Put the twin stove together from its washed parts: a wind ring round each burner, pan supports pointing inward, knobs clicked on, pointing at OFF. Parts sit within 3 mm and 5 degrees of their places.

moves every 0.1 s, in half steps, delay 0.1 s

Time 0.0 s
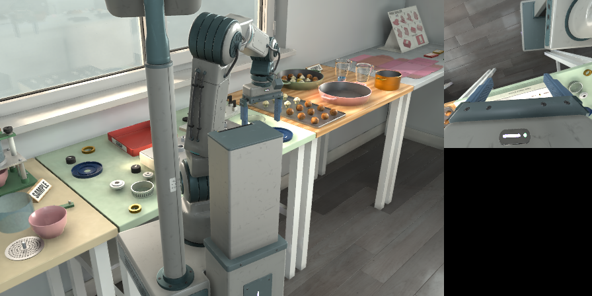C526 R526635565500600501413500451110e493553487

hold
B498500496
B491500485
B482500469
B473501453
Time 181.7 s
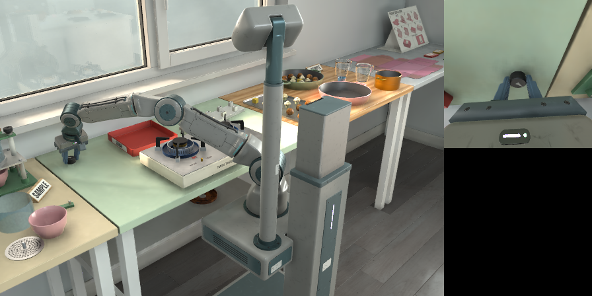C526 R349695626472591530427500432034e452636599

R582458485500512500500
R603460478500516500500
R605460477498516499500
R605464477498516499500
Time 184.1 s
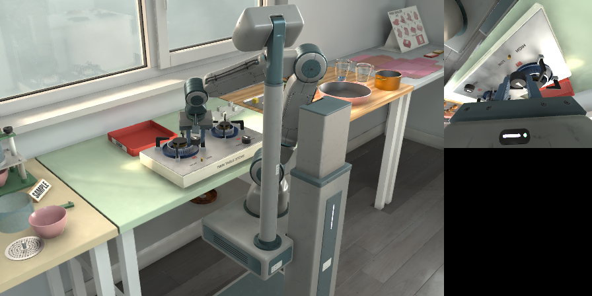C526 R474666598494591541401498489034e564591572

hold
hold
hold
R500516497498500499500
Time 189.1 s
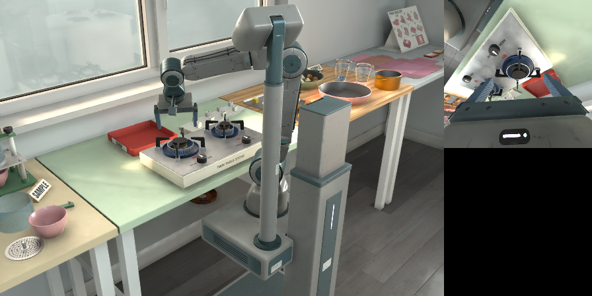C526 R457649596497592539400501491110e546587574

hold
hold
hold
hold
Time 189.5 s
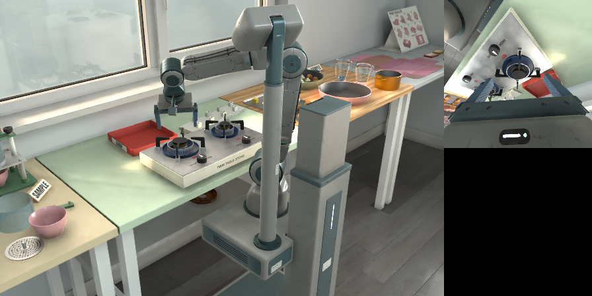C526 R457649596497592539400501491110e546587574

done
